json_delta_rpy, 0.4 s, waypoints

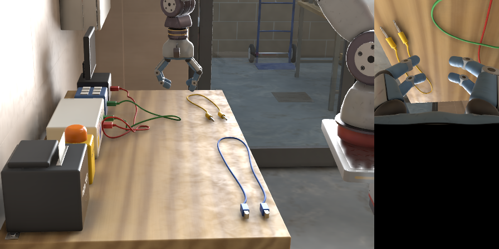R 791 -333 82, -2 -1 -100, 100 7 -2, 54, tips 18 -40 142, 18 30 132, -18 31 132, -18 -30 132. Base. Camera 635 1332 536, 7 -94 -32, -100 -8 1

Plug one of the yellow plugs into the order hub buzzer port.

{"arm": {"position": {"x": -9.2, "y": 9.8, "z": -4.4}, "rotation": {"roll": 0.1, "pitch": -0.4, "yaw": -37.1}, "grip": 0.27, "thumb": {"thumb_x": 0.0, "thumb_y": 14.2, "thumb_z": -10.9}, "index": {"index_x": 0.0, "index_y": -5.3, "index_z": -1.1}, "middle": {"middle_x": 0.0, "middle_y": -7.1, "middle_z": -1.2}, "ring": {"ring_x": 0.0, "ring_y": 6.2, "ring_z": -0.9}}}
